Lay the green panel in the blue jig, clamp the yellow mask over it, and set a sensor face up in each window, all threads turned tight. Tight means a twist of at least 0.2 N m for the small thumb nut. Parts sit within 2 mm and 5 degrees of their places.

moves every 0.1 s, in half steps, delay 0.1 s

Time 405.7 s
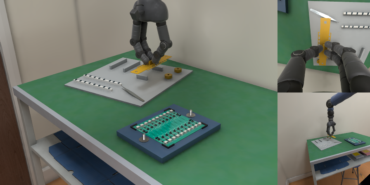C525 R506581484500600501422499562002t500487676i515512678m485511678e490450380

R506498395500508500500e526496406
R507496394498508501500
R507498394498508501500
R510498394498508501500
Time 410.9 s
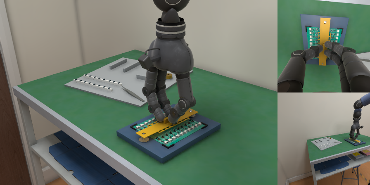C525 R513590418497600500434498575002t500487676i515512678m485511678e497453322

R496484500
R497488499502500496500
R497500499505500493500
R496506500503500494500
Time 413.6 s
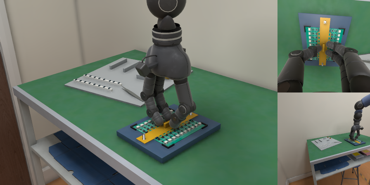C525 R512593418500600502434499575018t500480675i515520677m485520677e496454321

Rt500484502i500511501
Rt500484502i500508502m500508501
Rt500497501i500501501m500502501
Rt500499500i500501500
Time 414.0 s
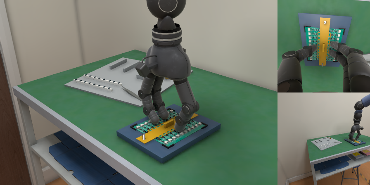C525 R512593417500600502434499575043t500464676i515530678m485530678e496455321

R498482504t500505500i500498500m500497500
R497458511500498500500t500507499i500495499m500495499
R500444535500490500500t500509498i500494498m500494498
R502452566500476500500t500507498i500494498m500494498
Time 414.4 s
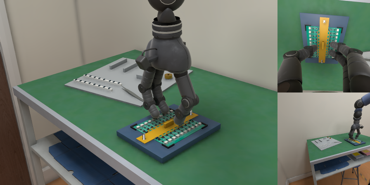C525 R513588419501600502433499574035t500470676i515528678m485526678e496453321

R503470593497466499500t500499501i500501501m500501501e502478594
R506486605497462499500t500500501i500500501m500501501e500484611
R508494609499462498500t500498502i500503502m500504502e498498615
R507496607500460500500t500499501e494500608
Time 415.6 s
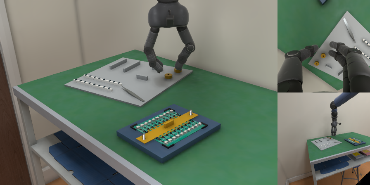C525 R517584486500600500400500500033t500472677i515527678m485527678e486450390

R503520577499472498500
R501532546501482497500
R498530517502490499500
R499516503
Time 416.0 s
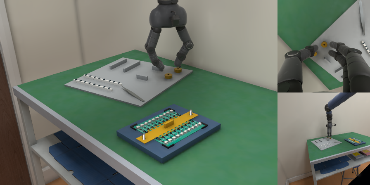C525 R518589497500600499401500485033t500472677i515527678m485527678e482456401

R498500501
hold
hold
hold
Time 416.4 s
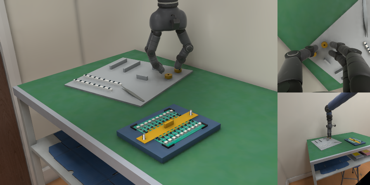C525 R518590497500600500401500484033t500472677i515527678m485527678e482457402

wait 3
R497498499
R499502498
R499506498
R499508498
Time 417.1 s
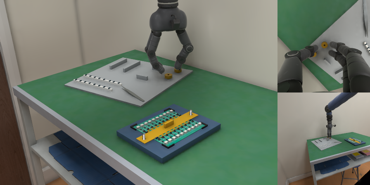C525 R518591497500600500401500484033t500472677i515527678m485527678e482458402

R498508501
R498508501
R496508500
R496508500
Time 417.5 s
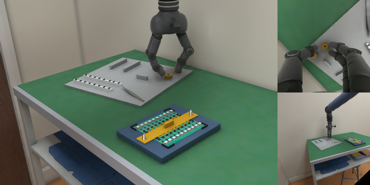C525 R519593497500600500401500484033t500472677i515527678m485527678e482459402

R497508499
R498508501
R497508499
R497508499
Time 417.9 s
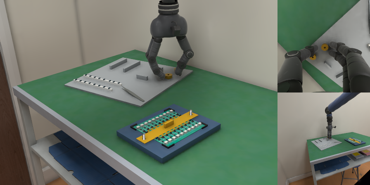C525 R518595497500600500401500484033t500472677i515527678m485527678e482461402

R497508499
R498508501
R497496499
hold
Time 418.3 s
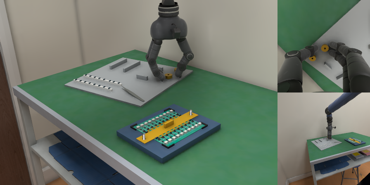C525 R519597497500600500401500484033t500472677i515527678m485527678e482462403

R498498501
hold
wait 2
Rt500505500i500494500m500496500
R496496500
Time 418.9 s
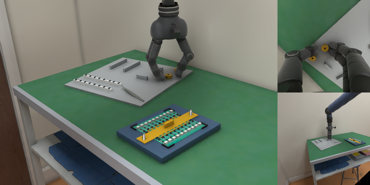C525 R519596497500600500401500484033t500472677i515527678m485527678e482462403

Rt500505500i500494500m500496501
R498496501t500505500i500494500m500496500
Rt500505500i500494500m500495500
Rt500505500i500494500m500494500
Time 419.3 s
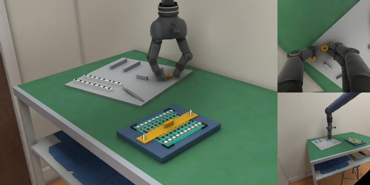C525 R518596497500600500401500484022t500477677i515521678m485523678e482462402

Rt500505500i500498500m500495500
Rt500500499m500495500
Rt500503498i500496498m500498499
Rt500506497i500493497m500497498
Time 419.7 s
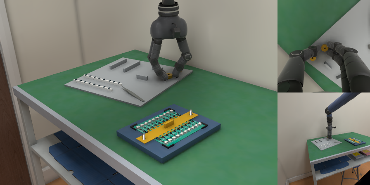C525 R518596497500600500401500484016t500480677i515518679m485518679e482462403

Rt500507498i500494498
hold
Rm500497499
hold
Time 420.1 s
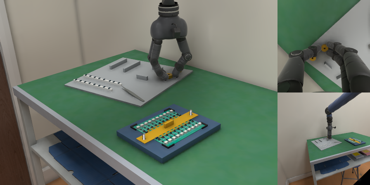C525 R518596497500600500401500484014t500481676i515517678m485518678e482462403

Rt500506498i500494498
hold
Rm500496499
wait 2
R496470498i500493498
R495442491500496500500t500507498
R489428465500470500500
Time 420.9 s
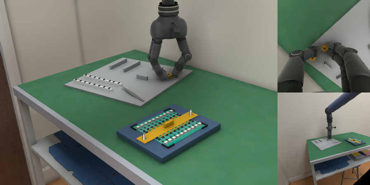C525 R518595497500600500401500484013t500481676i515517678m485517678e482461402

R479440433500442500500m500496498e523448433
R476462407498422501500t500508497m500495498e530458413
R474486392498414501500e535478401
R472498389498410501500e530480401
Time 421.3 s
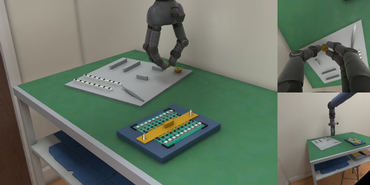C525 R515583485501600500413501451013t500482677i515517678m485517677e487448388

R471500387498410501500e528490398
R469498388498410501500e523490401
R469498388497410502500e523504396
R470496390497410502500
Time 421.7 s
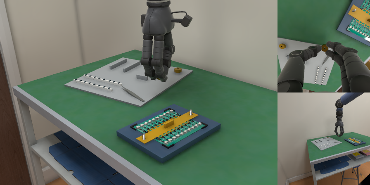C525 R509583458501600500468501405013t500482677i515517678m485517677e494444359

R472498389499410503500
R471496392499410503500
R470496390498410501500
R470498390498408501500
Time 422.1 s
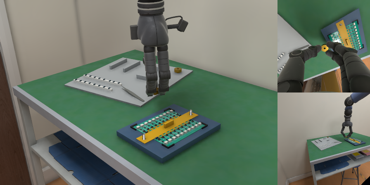C525 R505583438501600501524500403013t500482677i515517678m485517677e494439344

R472498389498410501500
R472502393498414501500e498516394
R475508406498422501500e505564381
R481522432498442501500e508580410
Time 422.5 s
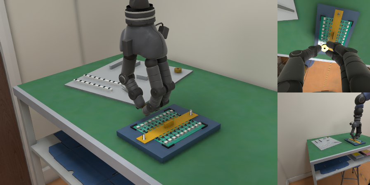C525 R499583415501600501578499437013t500482677i515517678m485517677e493435324

R489528462498464501500e506558455
R493520488498484501500
R496506500498496501500
hold
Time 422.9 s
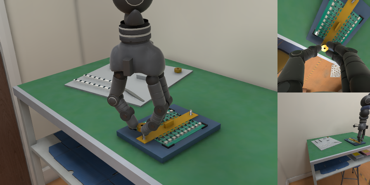C525 R497588405501600500593500463013t500482677i515517678m485517677e494447311

hold
hold
hold
Ri500492497m500496499
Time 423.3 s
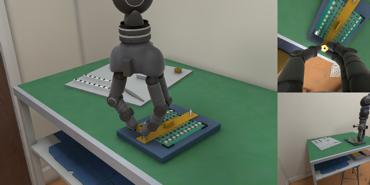C525 R497588405500600500593500463013t500482677i515517678m485517677e494447311

R498496501
hold
hold
hold
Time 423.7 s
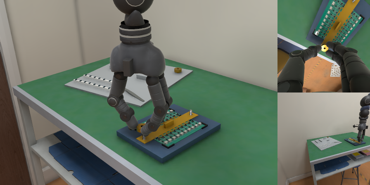C525 R497588405500600500593500463013t500482677i515517678m485517678e494447311

R500500500
R501504502
R500506500
R498506501
R498506501
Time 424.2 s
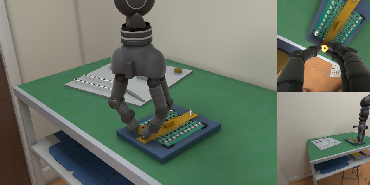C525 R497590405500600500593500463013t500482677i515517678m485517678e494447312

R498506501
R498506501
R498506501
R497508499
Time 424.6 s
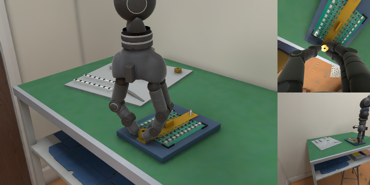C525 R497592405500600500593500463013t500482677i515517678m485517678e494449312

R497506499
R498496501
hold
hold
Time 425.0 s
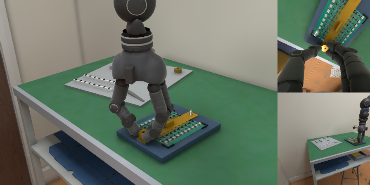C525 R497592405500600500593500463012t500482676i515517678m485517678e494449312

hold
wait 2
R498498501500540500500
R498498501500582500500
R498498501499602498500e503526489
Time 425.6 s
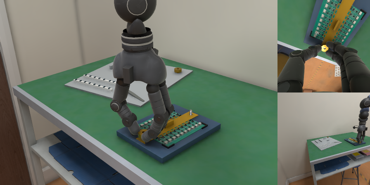C525 R497592405500600500584500446012t500482676i515516678m485517678e494450312

R498498501499602498500
R498498501499602498500e502522492
R498498501500604500500
R498498501500604500500
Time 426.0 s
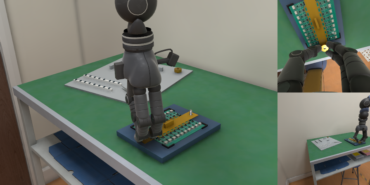C525 R498592406500600500526500403012t500482676i515516678m485517678e495455310

R497498499500602500500e500522493
R497498499499602498500
R497498499499602498500
R497498499500602500500e500524488
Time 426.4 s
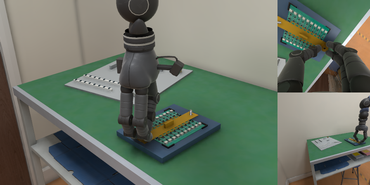C525 R498592405500600500453500411012t500482676i515516678m485517678e495459308

R495498499500602500500
R495498499500604500500
R496498500500604500500e500520496
R496498500500602500500i500494498m500498499
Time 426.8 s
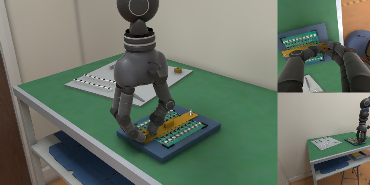C525 R499592405500600500406500467012t500481677i515516678m485516677e495463305

R496498500499602498500
R496498500500602500500e499520491
R494498501500600500500
R494498501500598500500
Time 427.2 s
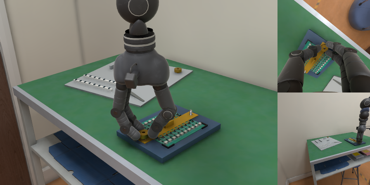C525 R499592405500600500408500538012t500481677i515516678m485516677e495467304

R494498501500596500500e499518491
R494498501500598500500
R494498501500598500500
R494498501500598500500
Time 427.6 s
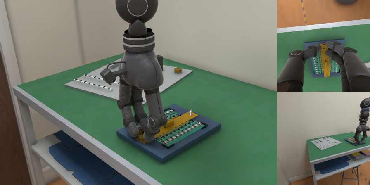C525 R498592404500600500463500593012t500481677i515515678m485516677e495471302

R495498503500598500500e500514496
R495498503500600500500
R495498503500598500500e500514496
R495498503502598499500
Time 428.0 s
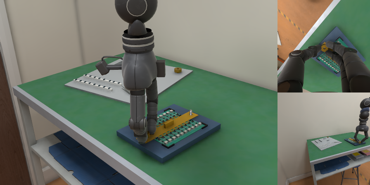C525 R498592404500600500532500595012t500482676i515516678m485516677e494474302

R495498503502598499500
R495498503500598500500e502514499
R496498505500598500500
R496498505499578498500
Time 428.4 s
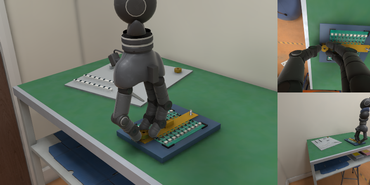C525 R497592404500600500581500558012t500482676i515516678m485517677e494476301

R497498502499540498500
R497498502500510500500
hold
hold
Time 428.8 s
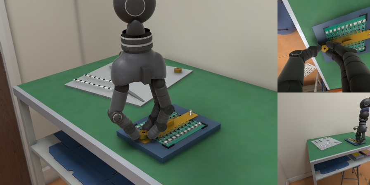C525 R497592405500600500594500535012t500482676i515516678m485517677e494477301

Rt500504499i500497499m500498500e501492502
Rt500499500i500499500m500499500e502482503
R497498502500496500500t500498500i500501500m500501500e502478503
R498498501500488500500t500497500i500503500m500503500e501482502
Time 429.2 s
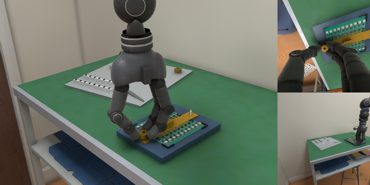C525 R497592405500600500594500535014t500481677i515516678m485517678e494475302

R497498499500456500500t500497500i500504500m500504500
R499498498500422500500t500497500i500504500m500504500e500486500
R500498496500404500500m500503500
R501496497500400500500i500503500
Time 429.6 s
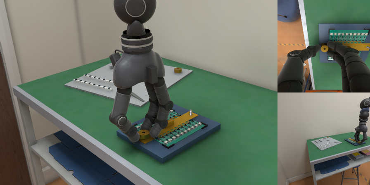C525 R498592404500600500573500568021t500477677i515520678m485521678e495472302

R499498498500402500500i500502500m500501500e499492498
R500496500500402500500t500499500
R500496500500402500500e500484500
R500496500500402500500
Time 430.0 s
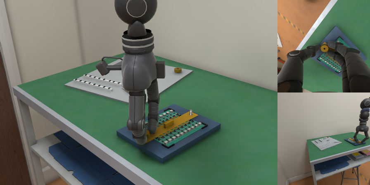C525 R498592404500600500511500599024t500476677i515523678m485523678e495469303

R500496500500402500500e500482504
R500498500500402500500
R501496502500400500500
R499498503500404500500e501488509
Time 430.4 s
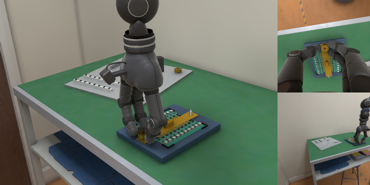C525 R498592404500600501443500582024t500476677i515523678m485523678e495465303

R499496503500408500500
R500496504500408500500
R499498503500402500500
R498498504500398500500
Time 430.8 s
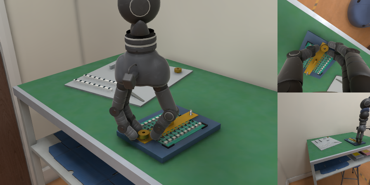C525 R499592405500600500402500519024t500476677i515523678m485523678e495462305

R498496504500398500500
R498496504500398500500
R497496502500398500500
R495498503500396500500e500480512
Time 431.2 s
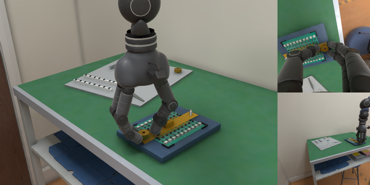C525 R499592405500600500410500456024t500476677i515523678m485523678e495460307

R495498503500396500500
R495496503500398500500
R494496501500398500500e500484507
R494496501500398500500
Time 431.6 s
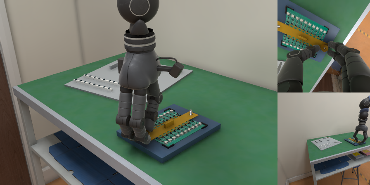C525 R498592406500600500463500407024t500476677i515523678m485523678e495456309

R496496500500396500500e499478510
R496498500500396500500
R496496500500398500500
R495496499500398500500e498480508
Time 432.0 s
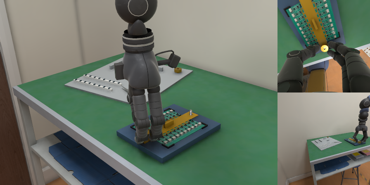C525 R498592406500600500537499407024t500476677i515523678m485523678e495451312

R495498499500398500500
R495496499500398500500
R496496498501398502500e497480506
R496496498501422502500
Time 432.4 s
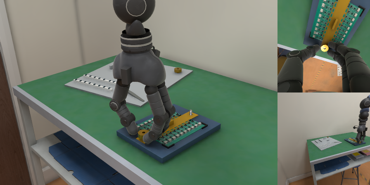C525 R497592405500600500593500464024t500476677i515523678m485523678e494445314

R497498499500462500500
hold
hold
Rt500501500i500499500
R498496501500502500500t500505500i500494500m500496500e501512495
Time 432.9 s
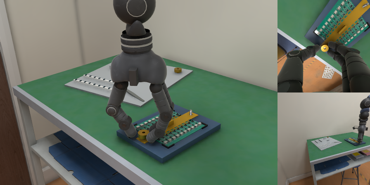C525 R497593405500600500598500481024t500476677i515523678m485523678e494444315

Re503520489
R498498501500504500500t500505500i500494500m500496500e504526486
Rt500499500i500500499m500496500e504528486
R496498500500506500500t500499500i500500499m500499500
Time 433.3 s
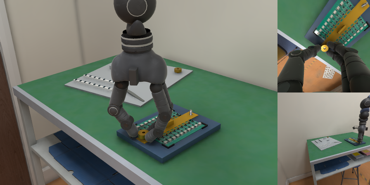C525 R497592405500600500598500479016t500480677i515519679m485519678e494448313

R497496502500514500500t500504499i500496499
R497496502499546498500t500507498i500493499m500497499
R499496503499580498500t500505499i500495499m500498499
R499498503500598500500m500497499e502524492
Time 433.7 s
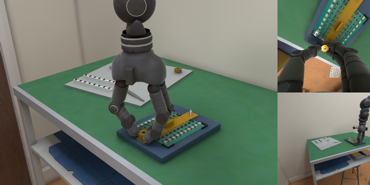C525 R497592405501600500590499457014t500482676i515517678m485518678e494450312

R499498503500602500500t500504498i500496498
R499496503499602498500t500505498i500495498m500497499
R500498500499602498500m500496499
R500498500500602500500t500506498i500494498m500495498e501522490
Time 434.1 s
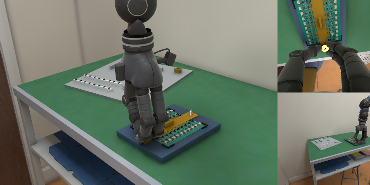C525 R498593406500600500530500405013t500482676i515516678m485518678e495456310

R500496500500602500500
R500496500499600498500
R500496500499600498500e501524490
R500496500500602500500
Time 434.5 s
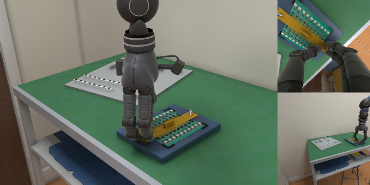C525 R498592406500600500467500405012t500482676i515516678m485517677e495459308

R500496500500600500500e500520488
R499496498499598498500
R499496498499596498500e500510496
R499496498499596498500e500502496
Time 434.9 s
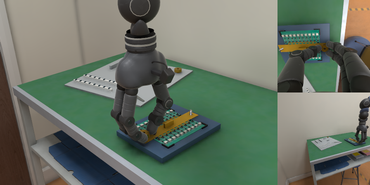C525 R499593405500600500409500458012t500482676i515516678m485517677e495463306

R499496498500598500500
R496496498500602500500e499516487
R496496498500602500500
R496496498499602498500
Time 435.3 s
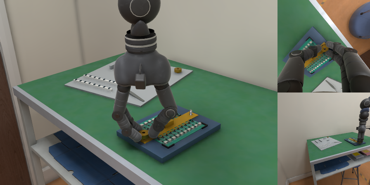C525 R499592404500600500402500519012t500482676i515516678m485517677e495464305

R496496498499602498500e499518494
R496496498500602500500
R495496499500602500500
R495496499500602500500e499516494
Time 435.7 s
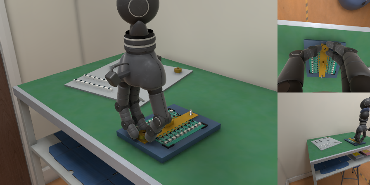C525 R498592404500600500448500585012t500482676i515516678m485518677e494469302

R496496500499600498500
R496496500499598498500
R494496501500598500500e499516491
R494496501502598499500
